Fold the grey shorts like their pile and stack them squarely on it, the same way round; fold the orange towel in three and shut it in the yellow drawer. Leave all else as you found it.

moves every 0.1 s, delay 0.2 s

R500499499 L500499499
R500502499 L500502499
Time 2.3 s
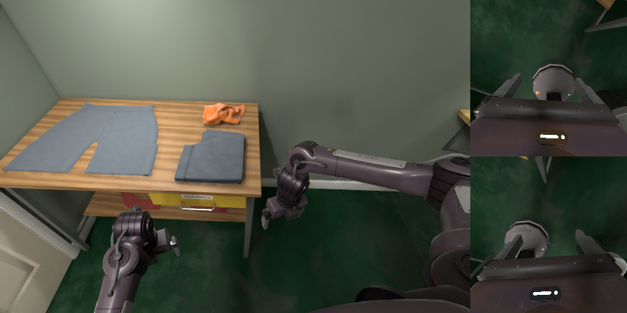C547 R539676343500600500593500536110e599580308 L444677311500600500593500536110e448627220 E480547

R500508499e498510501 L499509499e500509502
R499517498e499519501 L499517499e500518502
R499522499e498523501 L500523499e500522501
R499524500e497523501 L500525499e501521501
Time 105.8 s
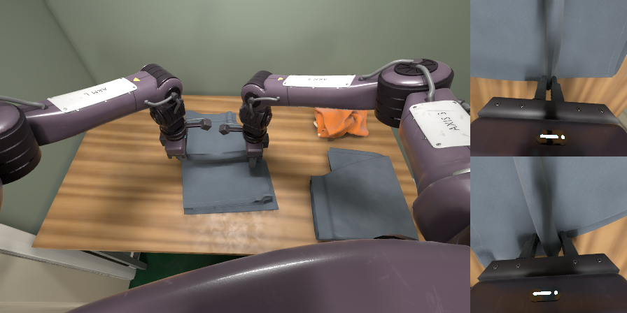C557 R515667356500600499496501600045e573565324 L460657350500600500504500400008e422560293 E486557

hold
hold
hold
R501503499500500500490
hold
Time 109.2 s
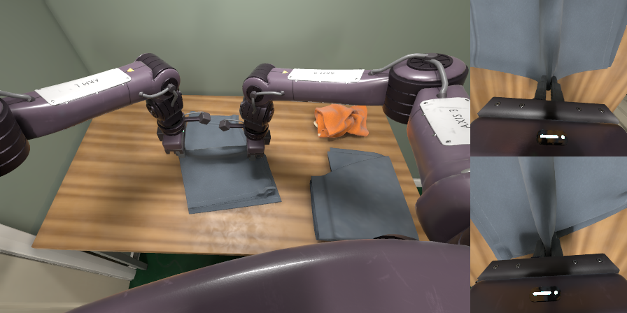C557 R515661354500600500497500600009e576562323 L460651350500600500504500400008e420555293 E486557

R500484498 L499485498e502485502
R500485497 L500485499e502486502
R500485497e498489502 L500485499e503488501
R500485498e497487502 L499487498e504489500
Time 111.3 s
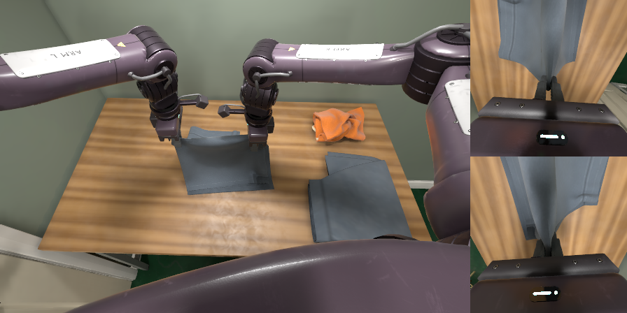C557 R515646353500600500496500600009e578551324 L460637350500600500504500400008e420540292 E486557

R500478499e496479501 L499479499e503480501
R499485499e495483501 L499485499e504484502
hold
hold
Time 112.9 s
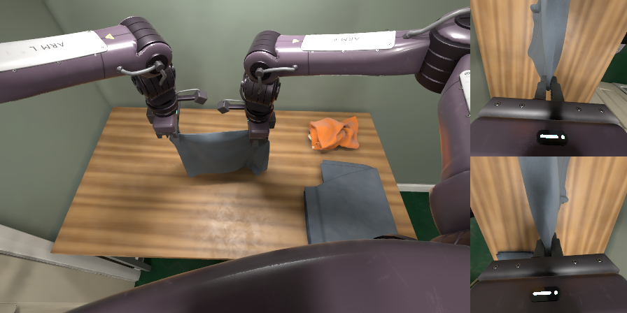C557 R515639354500600506494494600008e580546323 L460630349500600506506506400008e416538290 E486557

R498481504506497501500e500483498 L499482499505498500500e496485494
R498482504505498500500e498486499 L499483498506498500500
R498484504505498500500 L498484498506498500500
R498485505506498501500 L498486499506498500500
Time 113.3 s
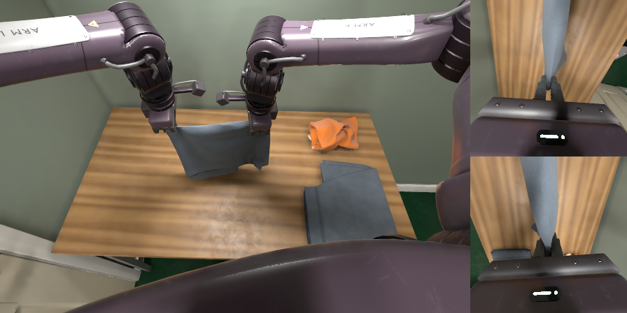C557 R515631356498599514490486599008e582540322 L460622350499599514509514401008e413531287 E486557

R498488506506498501500 L498488499505498501500
R497490505506497500500 L499490499505497501500
R497491506506496501500 L499492499506496501500
R496492507507495502500 L498493500507495502500
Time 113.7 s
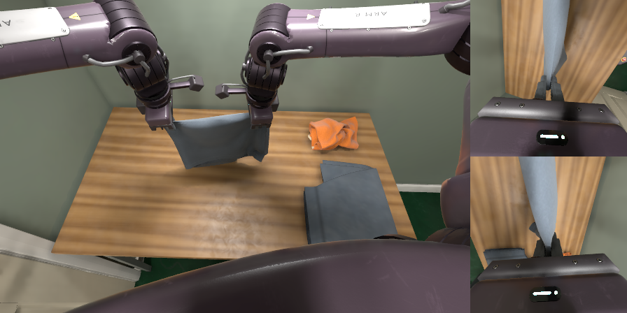C557 R514625359497598522488478597008e583537321 L459616350497597522512522403008e410528285 E486557

R495492507507494503500 L497494500507494503500
R495493507507493503500 L497494500507493503500
R494493509507493503500 L497494499507494502500
R492493510508494502500 L496494499507494502500
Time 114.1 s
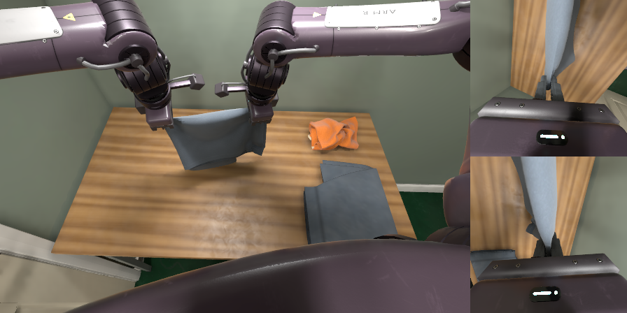C557 R512622362492595530481469593008e586536320 L459613350492595531518532407008e409526284 E486557

R490493511508494502500 L495494500508493503500
R490494511507494503500 L495495499507494503500
R490494512507494503500 L495495499507494502500
R489494513507493503500 L495495500507494502500e508491501
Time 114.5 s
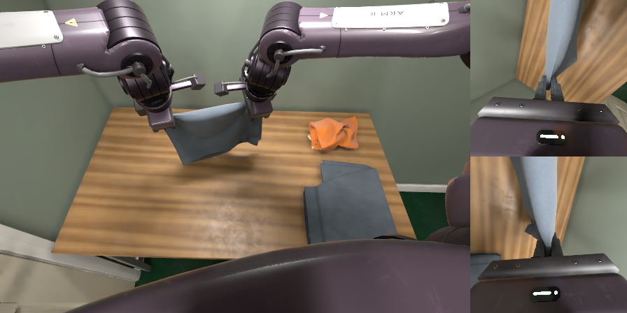C557 R509620368486591540474458587008e587536319 L457611351485590540526543413008e409525284 E486557

R489494513507493503500 L495495500507494503500e512486501
R489495513507494503500 L495495499507493503500e510490501
R488495514508494503500 L495496499507493502500e508496502
R487495515508494502500 L495496499507494502500e510494502
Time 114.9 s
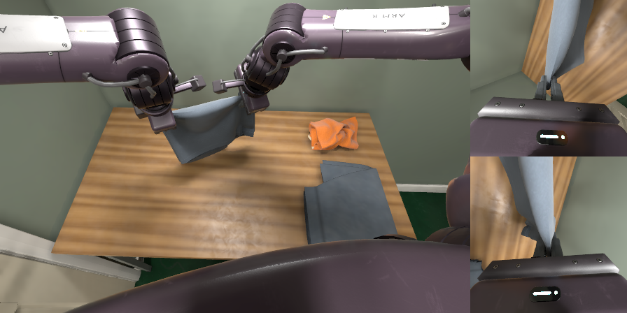C557 R504618374477586546467448579008e588538319 L455609351478585547532552421008e412521284 E486557

R486496516507494502500 L493496499507494503500e514490502
R485496516507493503500 L493496499507494503500e513493503
R485496516507493503500 L494497499507493503500e511498504
R487496515507494503500 L494498499507494502500e513497504
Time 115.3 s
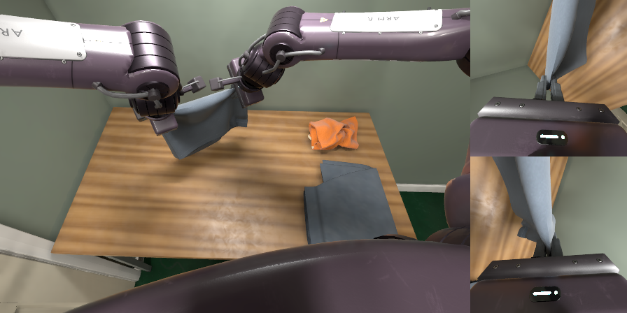C557 R499616381470579553463439570008e587539320 L453608351470579553537561430008e417517284 E486557

R492498508 L496498499505496501500
R497498501
R499498498501500500500
hold
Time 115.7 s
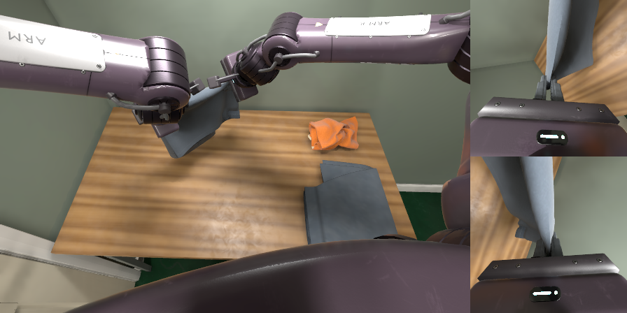C557 R493616387463574556460432562008e586540320 L450607352463573557540568439008e421515285 E486557

hold
hold
hold
hold
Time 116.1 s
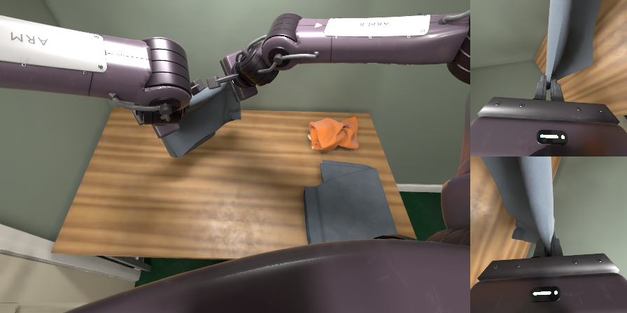C557 R493615388463573557460432561008e586540320 L451607352463573557541568439008e422516285 E486557

hold
B499499501
B497496503
B495492506
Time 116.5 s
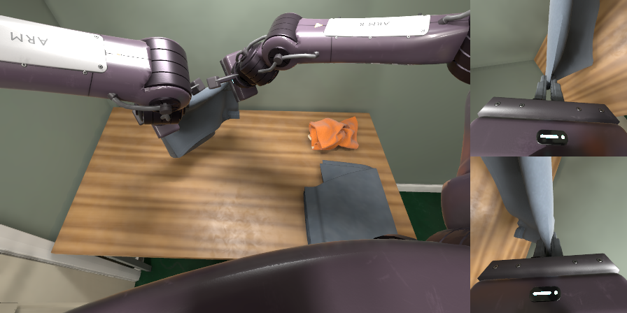C557 R493615388463573557460432561008e586540320 L451607352463573557541568439008e421516285 E486557

B492487509
B489483512
L502498498500500501500 B486479514
B484475517
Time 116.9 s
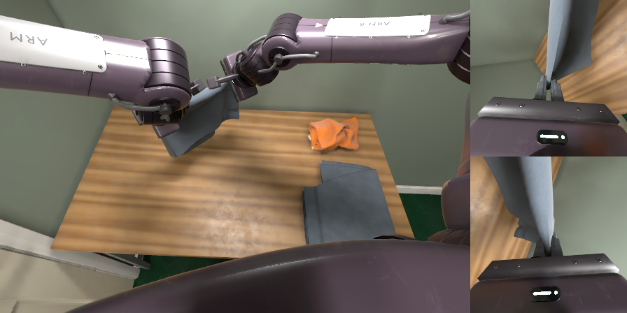C557 R494615387463574557460432561008e587540320 L451608351463573557541568439008e422515285 E486557

B482471520
B480468522
L501499499 B477464525
B475461527
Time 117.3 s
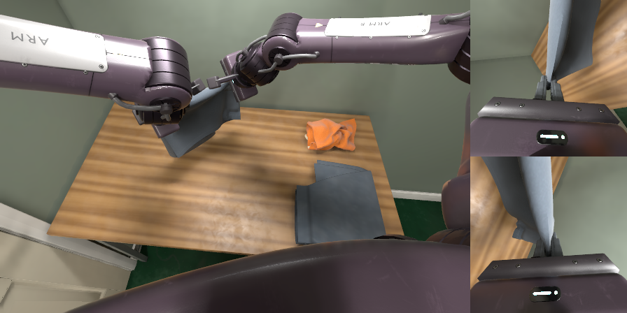C557 R493615387463573557460432561008e587540320 L451607352462573557540568439008e422515285 E486557

B474457529
B472454531
B470452534
B469449535
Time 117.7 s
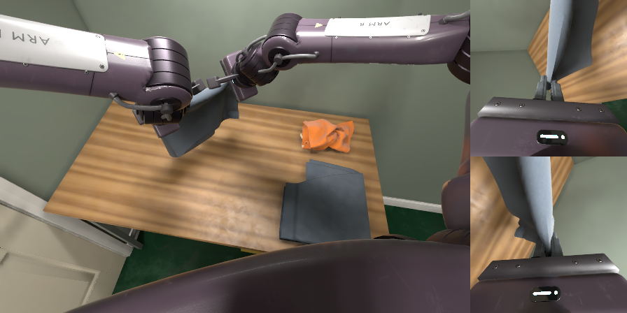C557 R493615387463573557460432561008e588540320 L451607352462573557540568439008e425515283 E486557

B467446537
B466445538
B465443539
B465441540
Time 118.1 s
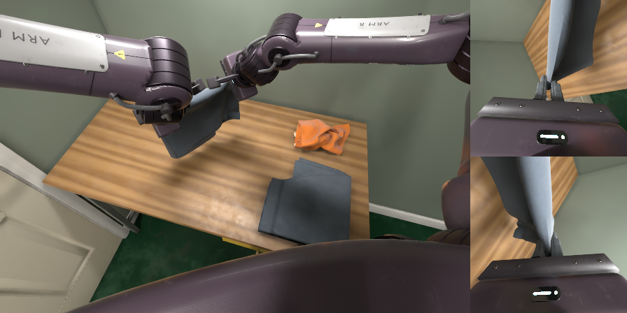C557 R493615388463573557460432561008e586540320 L451607352462573557540568439008e422516285 E486557

B464440541
B463439542
B462439542
B462438543
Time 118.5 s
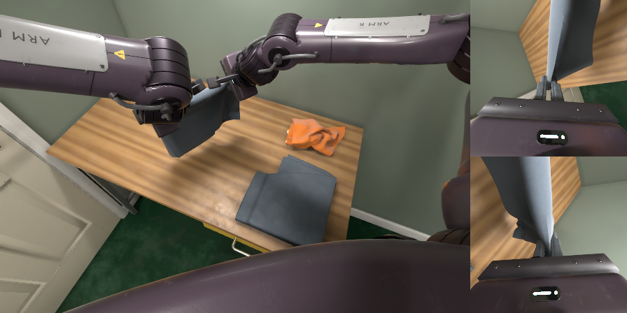C557 R493615388463573557460432561008e586540321 L451607352462573557540568439008e422516286 E486557

B462437543
B463437543
B463438542
B463440542
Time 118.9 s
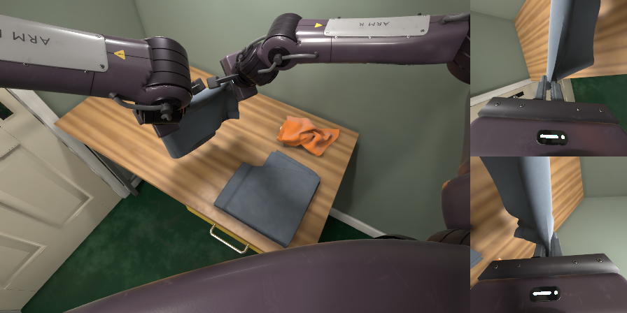C557 R493615388463573557460432561008e586540321 L451607352462573557540568439008e422516286 E486557

B464440541
B465442540
B465444539
B466445538
